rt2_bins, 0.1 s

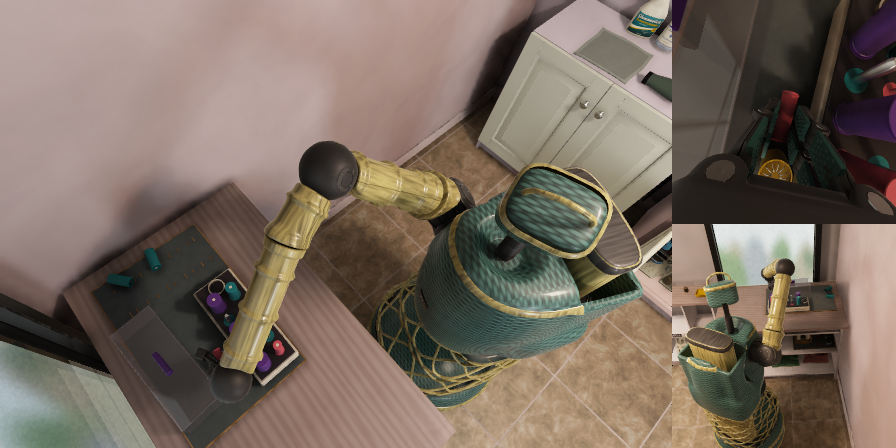R 769 34 55, 20 -38 -90, -89 -45 0, 22. Base. Camera 571 294 1212, -14 -45 -88, -97 25 3

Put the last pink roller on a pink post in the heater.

0 128 127 140 132 128 126 223 128 128 128
